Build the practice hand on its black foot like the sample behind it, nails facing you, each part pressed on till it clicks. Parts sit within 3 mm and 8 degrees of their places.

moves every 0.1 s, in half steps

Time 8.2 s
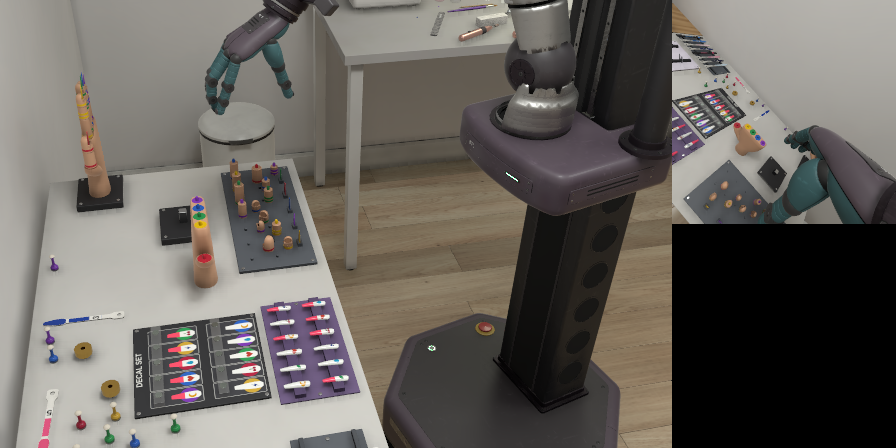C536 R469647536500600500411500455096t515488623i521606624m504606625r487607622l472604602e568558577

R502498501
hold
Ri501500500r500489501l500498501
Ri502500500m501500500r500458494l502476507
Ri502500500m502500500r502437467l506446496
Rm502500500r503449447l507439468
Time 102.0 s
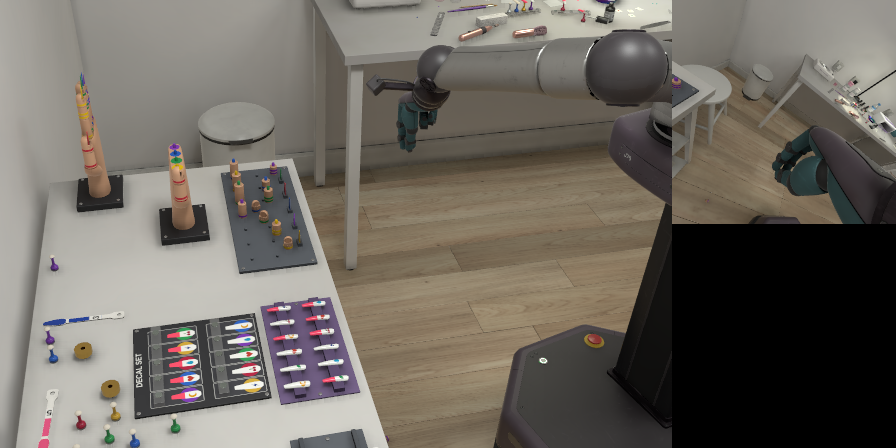C536 R536693582500600500487500599000t515543624i524551625m507553625r491541561l479540555e594611490

hold
hold
hold
hold
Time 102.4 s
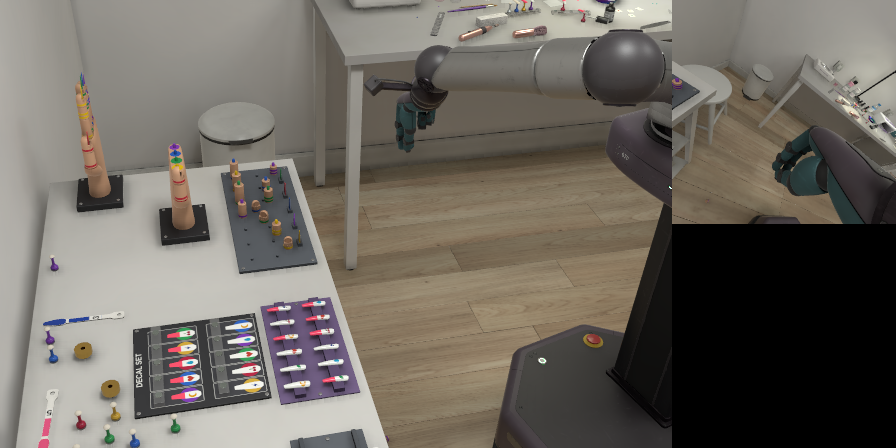C536 R535694582500600500487500599000t515543624i524551625m507553625r491541561l479540555e594611490

hold
hold
R502502501
R502508501e500508500
R502514501e500516500
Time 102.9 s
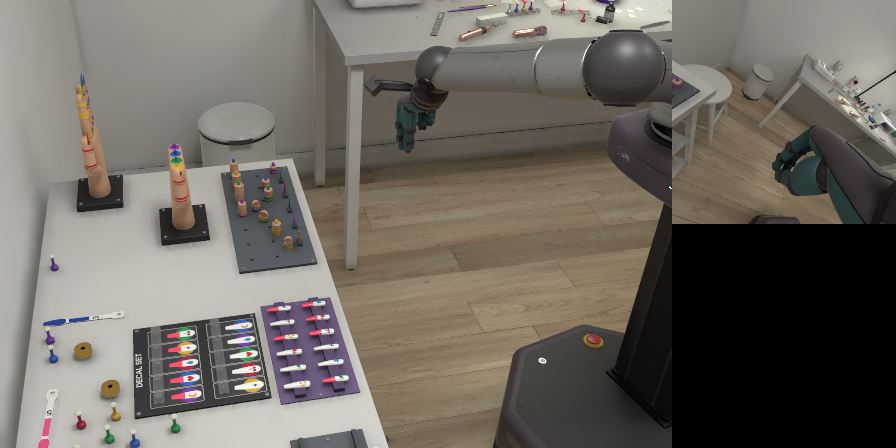C536 R535694582500600500487500599000t515543624i524551625m507553625r491541561l479540555e594611490

R502522501e500526500
R502530501e500534500
R502538501e500542500
R502546501e500548500
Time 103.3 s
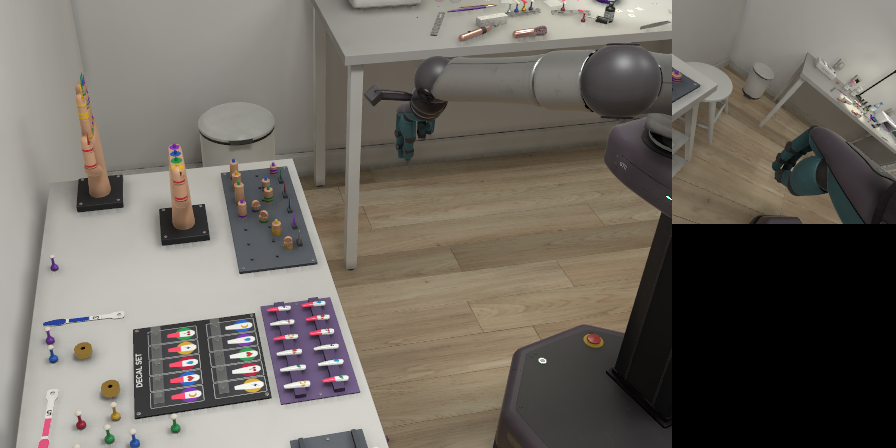C536 R536699582500600500487500599000t515543624i524551625m507553625r491541561l479540555e594617490

R500552503e497554500
R500560503e497556500
R502564501e496558502
R502562501e497558500
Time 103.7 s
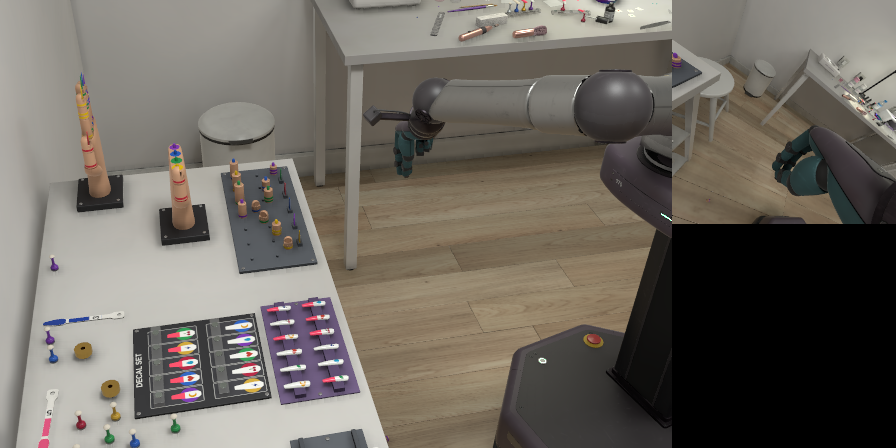C536 R535709582500600500487500599000t515543624i524551625m507553625r491541561l479540555e594626490

R502554501e498554499
R502546501e500550500
R502546501e500550500
R502548501e500550500
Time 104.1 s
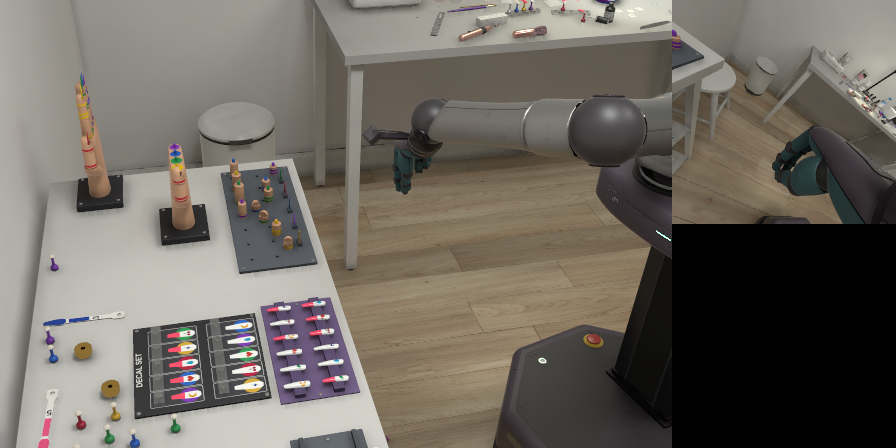C536 R536719582500600500487500599000t515543624i524551625m507553625r491541561l479540555e593635490

R502548501e500550500
R502548501e500550500
R502550501e500552500
R500548500e500552500
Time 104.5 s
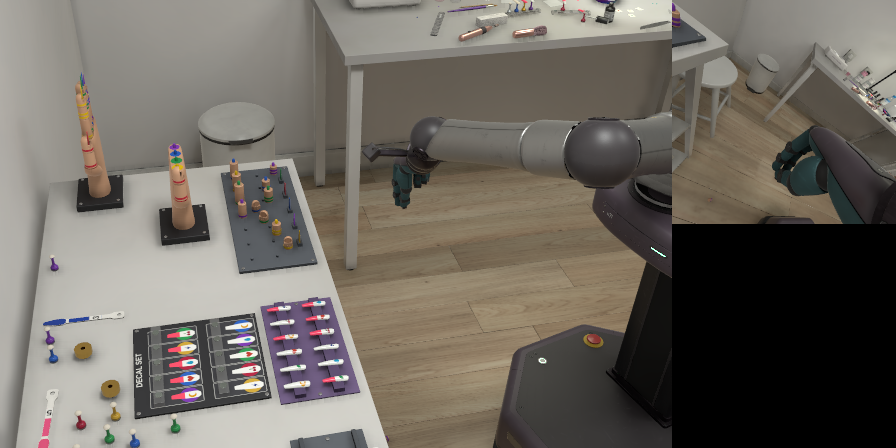C536 R536727582500600500487500599000t515543624i524551625m507553625r491541561l479540555e593644490

R500552500e500552500
R500550500e500552500
R502550501e500552500
R500548503e500552500
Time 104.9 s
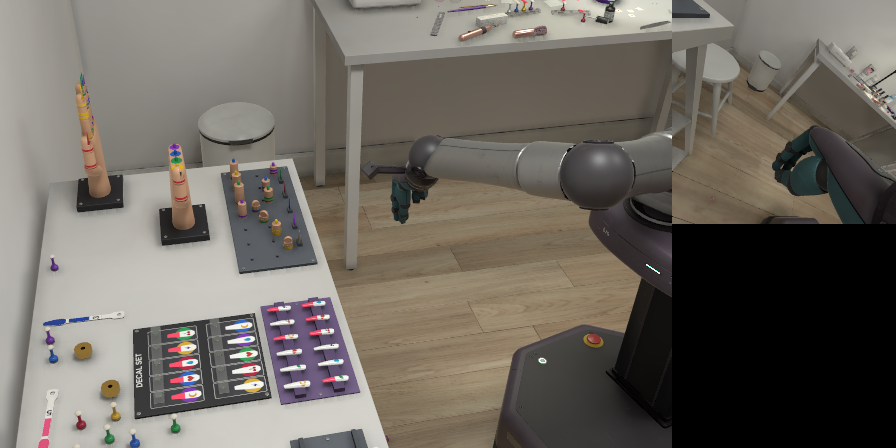C536 R536736582500600500487500599000t515543624i524551625m507553625r491541561l479540555e594653490

R502552501e500554500
R502552501e500554500
R502554501e500556500
R502556501e498556499
